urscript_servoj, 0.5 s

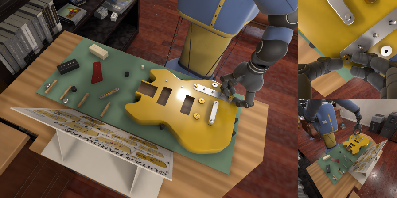R joints 127 -13 -115 97 -52 31 -36, 584 318 62, 1 -1 -100, -52 -86 0, 14, tips 0 -19 159, 15 18 160, -15 17 160. Torso joints 552. Base. Camera 1154 244 716, -47 -24 -85, -56 82 8
servoj([2.2221, -0.2305, -1.9991, 1.6985, -0.9134, 0.5495, -0.6239])
rq_move(232)
set_thumb([0.000, -0.019, 0.159])
set_index([0.015, 0.018, 0.160])
set_middle([-0.015, 0.017, 0.160])
set_torso([0.552])
set_base([0.000, 0.000, 0.0000])

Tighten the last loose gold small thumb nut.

servoj([2.2209, -0.2285, -2.0000, 1.6974, -0.9096, 0.5507, -0.6377])
rq_move(247)
set_thumb([0.000, -0.013, 0.159])
set_index([0.015, 0.013, 0.161])
set_middle([-0.015, 0.013, 0.161])
set_base([0.000, 0.000, 0.0001])
